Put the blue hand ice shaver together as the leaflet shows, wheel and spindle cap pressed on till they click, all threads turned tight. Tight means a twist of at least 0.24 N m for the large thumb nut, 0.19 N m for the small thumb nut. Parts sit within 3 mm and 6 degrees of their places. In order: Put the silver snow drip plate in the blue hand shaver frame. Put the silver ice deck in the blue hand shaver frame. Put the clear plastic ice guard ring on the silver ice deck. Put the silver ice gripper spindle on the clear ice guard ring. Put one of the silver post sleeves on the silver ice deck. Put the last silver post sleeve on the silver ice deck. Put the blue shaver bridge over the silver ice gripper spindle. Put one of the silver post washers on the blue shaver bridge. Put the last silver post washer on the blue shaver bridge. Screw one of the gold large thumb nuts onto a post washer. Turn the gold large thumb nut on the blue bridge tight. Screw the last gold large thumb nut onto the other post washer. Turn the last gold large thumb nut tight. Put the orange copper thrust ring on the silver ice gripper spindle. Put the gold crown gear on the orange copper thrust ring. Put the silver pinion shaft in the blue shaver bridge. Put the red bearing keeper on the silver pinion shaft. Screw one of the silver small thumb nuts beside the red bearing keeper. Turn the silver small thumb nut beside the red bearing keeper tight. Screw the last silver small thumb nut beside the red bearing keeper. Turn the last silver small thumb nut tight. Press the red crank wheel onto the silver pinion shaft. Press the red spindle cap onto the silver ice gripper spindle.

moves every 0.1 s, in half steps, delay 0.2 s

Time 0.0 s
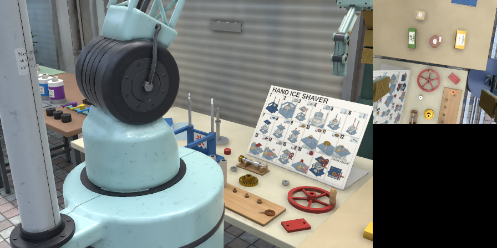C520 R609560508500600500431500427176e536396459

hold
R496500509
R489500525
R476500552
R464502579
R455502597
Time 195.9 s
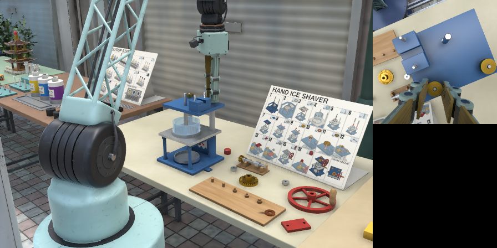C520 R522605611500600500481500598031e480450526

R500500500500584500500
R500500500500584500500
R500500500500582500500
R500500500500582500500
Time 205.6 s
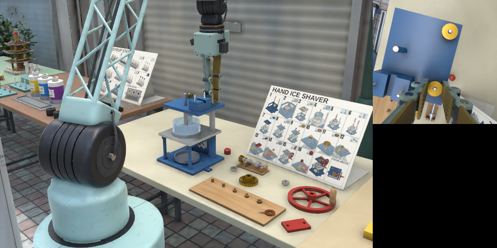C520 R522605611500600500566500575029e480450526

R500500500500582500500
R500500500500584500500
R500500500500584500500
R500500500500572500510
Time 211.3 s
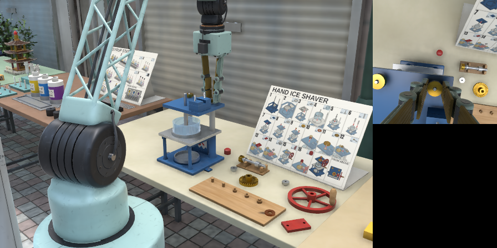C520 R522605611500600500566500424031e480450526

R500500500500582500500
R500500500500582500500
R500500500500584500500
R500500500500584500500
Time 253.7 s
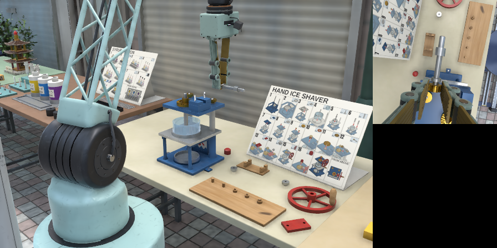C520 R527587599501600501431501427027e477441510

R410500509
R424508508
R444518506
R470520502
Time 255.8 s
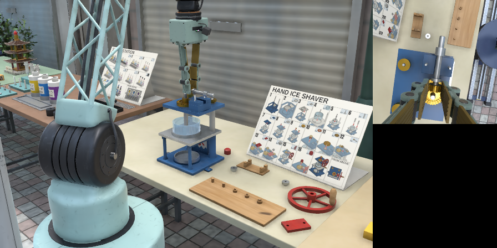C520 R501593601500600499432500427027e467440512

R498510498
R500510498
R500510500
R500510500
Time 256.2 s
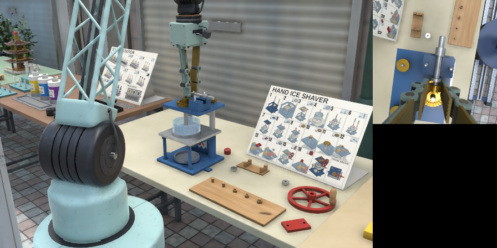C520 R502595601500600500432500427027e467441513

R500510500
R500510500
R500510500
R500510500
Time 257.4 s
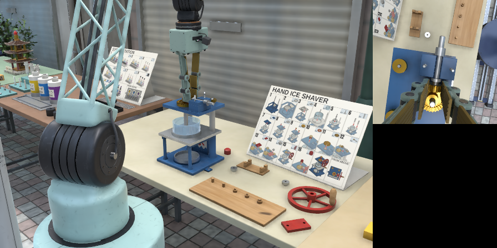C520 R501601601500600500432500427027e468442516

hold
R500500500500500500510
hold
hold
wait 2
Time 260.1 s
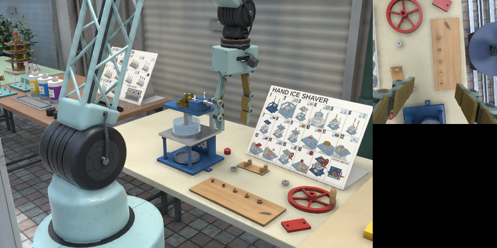C520 R536611551498600501415499448090e485437493

R558568416495518495500
R558568414495518497500
R560568414495518497500
R560566414497518496500
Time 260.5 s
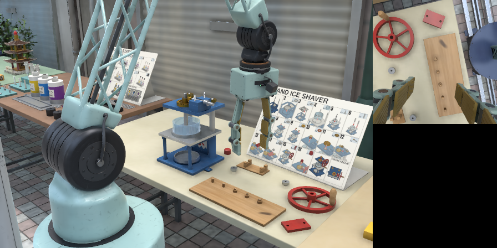C520 R549625533498600502409499459090e499442492

R558566416497516495500
R558566414495516495500
R555564419495512497500
R552558426497508496500
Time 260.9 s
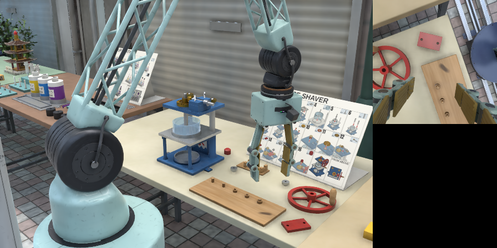C520 R561639515498600502404499471090e517449488

R544548438
R534538450495504495500
R524528466
R514518481
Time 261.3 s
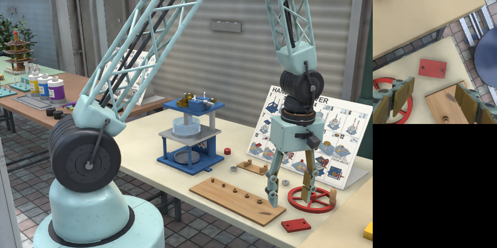C520 R572651499498600502403499477090e533457482

R507506492
hold
R500500500
hold
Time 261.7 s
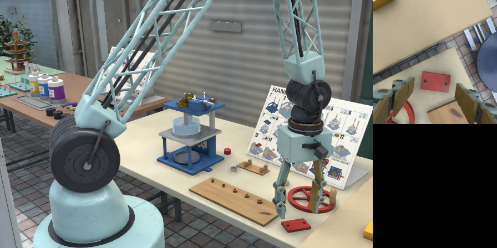C520 R575655494499600501402500478090e537460480

R500504500500500500500
R500514500
R500530500
R498540500
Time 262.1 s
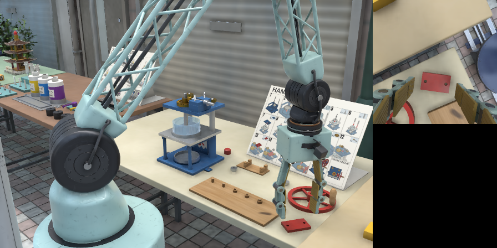C520 R575656494500600500402500478090e537460481

R498542500
R498532498
R500520500
R500508500
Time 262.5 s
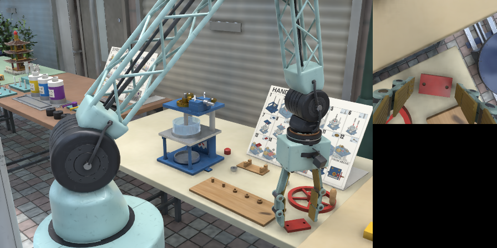C520 R575663494500600500402500478090e543465483

hold
hold
R500500500500500500460
R500500500500500500460
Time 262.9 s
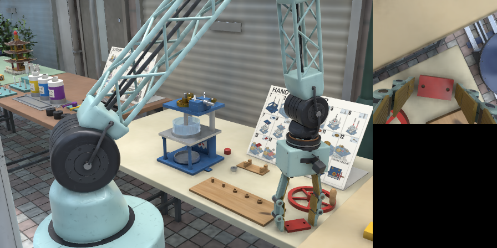C520 R575666494500600500402500478090e546467484

R500500500500500500460
R500500500500500500460
R500500500500500500460
R500500500500500500490
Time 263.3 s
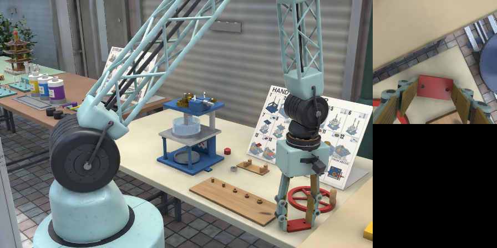C520 R575666494500600500402500478071e546467484

R500500500500500500490
R500500500500500500490
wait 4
R500488500
R500474500
R496458503
R493448508
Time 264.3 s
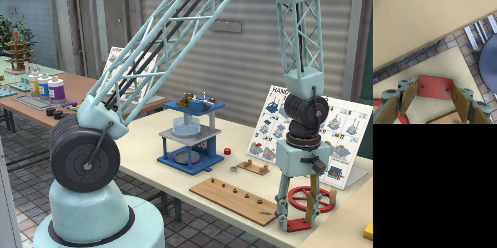C520 R575665494500600500402500478071e545467483

R483442524500498500500
R471440545500496500500
R459438566498492502500
R449436580500488502500
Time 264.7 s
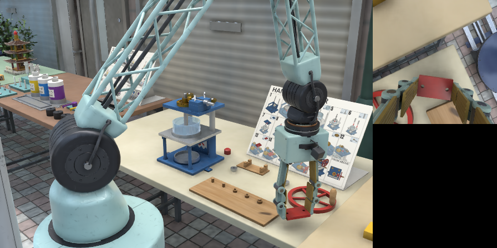C520 R573655496501600500402501478071e536459482

R445434587501484504500
R442434586503484504500
R444434585503482504500
R444434585503482504500
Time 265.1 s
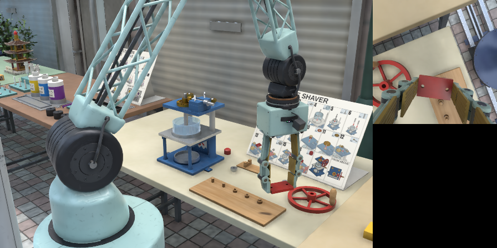C520 R563641512501600499405501470071e518450489

R445434587503482505500
R445434587503482505500
R445434587505482505500
R445436587505482503500
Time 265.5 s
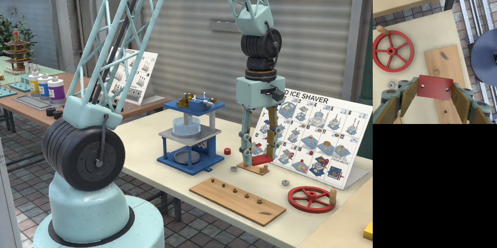C520 R551627530502600498409501458071e500442493

R445434587503482504500
R445434587503482505500
R444434585503482505500
R445436587503482505500
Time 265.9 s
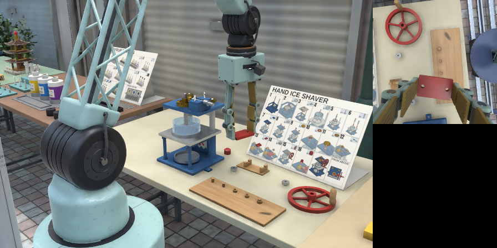C520 R539613548502600499415501447071e486438494

R443436590503484504500
R443436590503484504500
R443440590503484505500
R445446587503486505500
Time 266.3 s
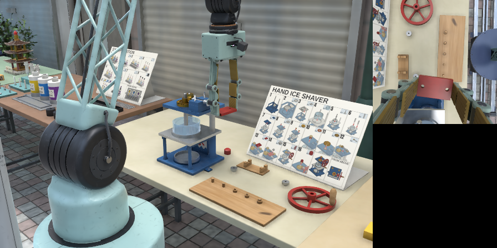C520 R527598566502600499423500436071e475435495

R449456580503490504500
R456466571503492504500
R465486556
R474502542
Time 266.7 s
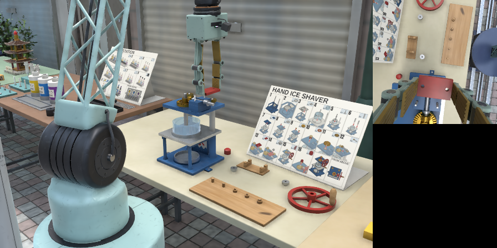C520 R516587584501600499429500429071e469435499

R485514526
R494518511
hold
hold
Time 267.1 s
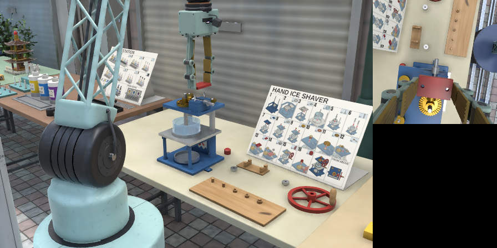C520 R510586593500600499431499428071e468437504

hold
hold
R500502500
R500504500
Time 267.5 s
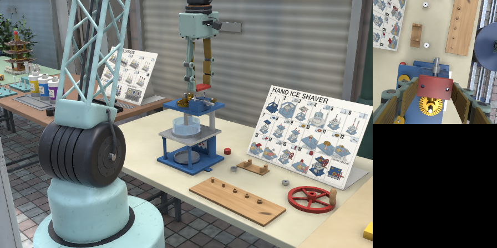C520 R510587593500600500431500428071e468437504

R500504502
R500504502500498500500
R502506502
R502508500
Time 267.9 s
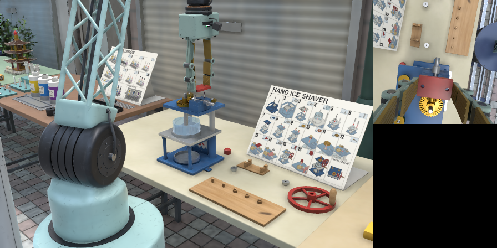C520 R510588594500600500431500427071e468437505

R500510500
R498510500
R500510500
R500510500
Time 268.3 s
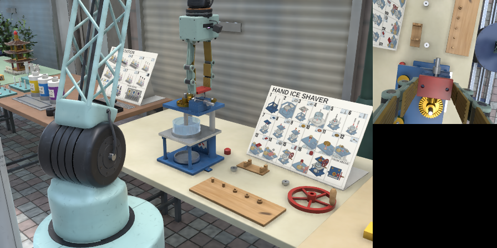C520 R510590594499600500431500427071e469438506

R500510500
R500510500
R500510500
R500510500
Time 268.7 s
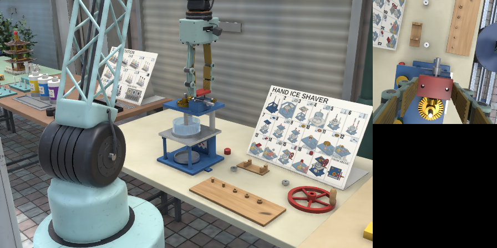C520 R510592594500600500431500427071e469438507

R500510500
R500510498
R500512500
R500512500
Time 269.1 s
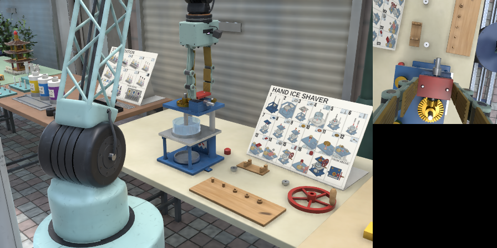C520 R510594594500600500431500427071e470439508

R500510500
R500510500
R500508500
R500506500
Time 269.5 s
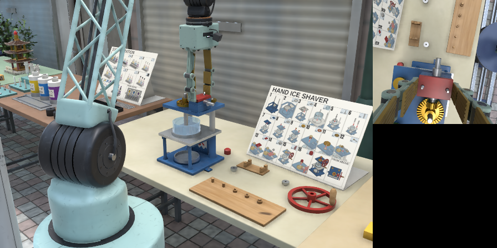C520 R510597594500600500431500427071e471439509

R500500500
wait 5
R500500500500500500511
hold
hold
hold
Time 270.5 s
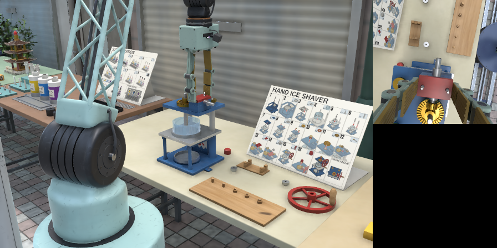C520 R510597594500600500431500427071e471440510

hold
hold
R500482500
R500464500500500500462
R505448497
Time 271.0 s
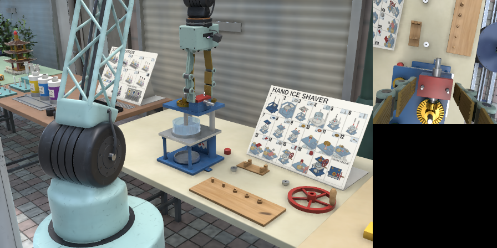C520 R510597594500600500431500427083e471440510

R514448497500502500500
R525456493500512500500
R536472488498526500500
R552494485498548500500
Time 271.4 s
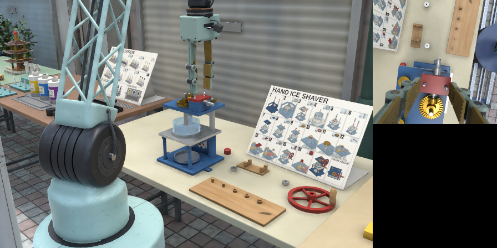C520 R512586593500600501430500428048e469437503

R561508481498568500500
R565518480500578500500
R567522480500580498500
R565524480500580498500
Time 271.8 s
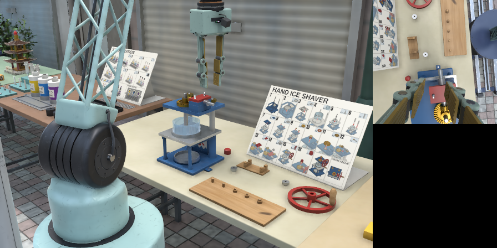C520 R521585590499600500411499454045e473437503

R560530483498576498500
R548540486497568496500
R537550490499558496500
R523562491499536496500
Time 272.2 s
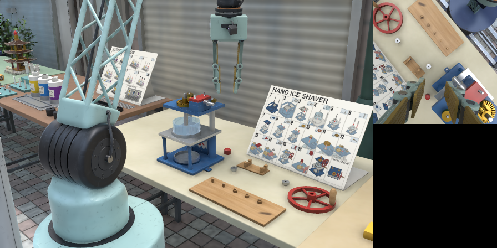C520 R535590586498600500401498511045e481440505

R513580495500514498500
R504602499
R500618500502500498500
R498628500
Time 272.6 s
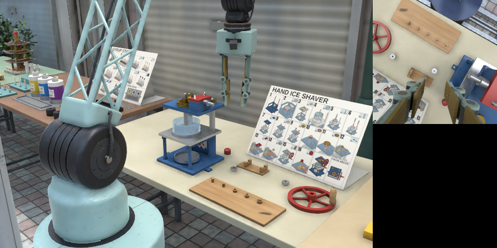C520 R541604585499600499408499540045e488445511

R498626500
R498622500
R498616500
R500598500
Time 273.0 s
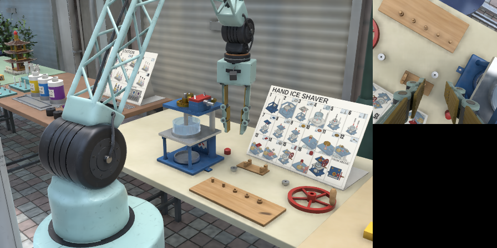C520 R541630585499600499409499540045e497455524

R500576500
R498550498
R498530500
R498512500
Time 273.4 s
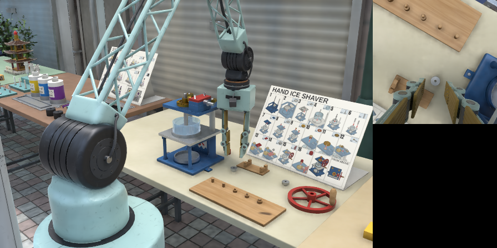C520 R541651584499600499408499540045e505466535

R500504500
hold
hold
R498516500
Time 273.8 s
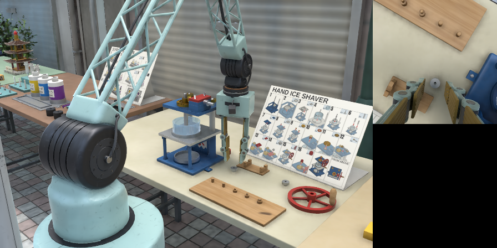C520 R541655584499600500408500540045e507468537

R498530500500500498500
R500542502
R498540500
R500534500
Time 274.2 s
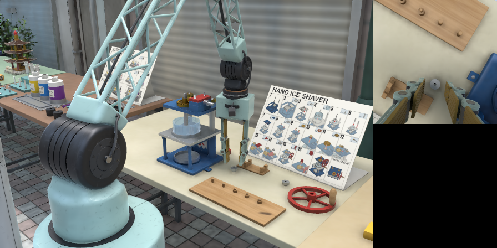C520 R541658584500600500408500540045e508470539

R500522498
R500508498
hold
hold
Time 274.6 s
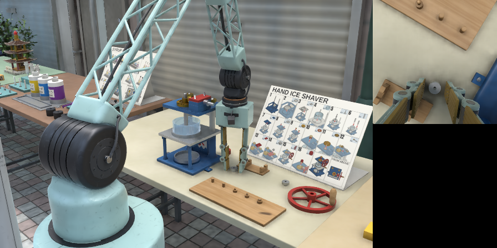C520 R540665584500600500408500540045e510474543

R500500500500500500460
R500500500500500500460
R500500500500500500460
R500500500500500500463
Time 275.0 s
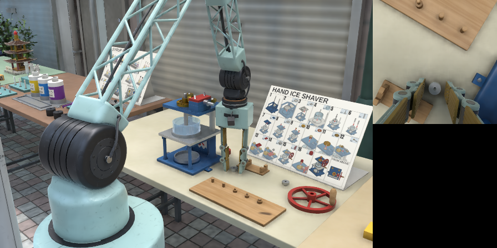C520 R540666584500600500408500540045e510475543

hold
hold
hold
hold
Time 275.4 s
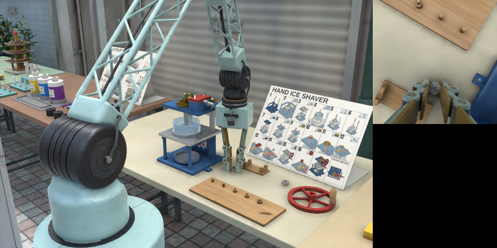C520 R540666584500600500408500540022e510475543

R500488500
R500470500
R500440500
R500412500
R500390500
R500382500498498502500
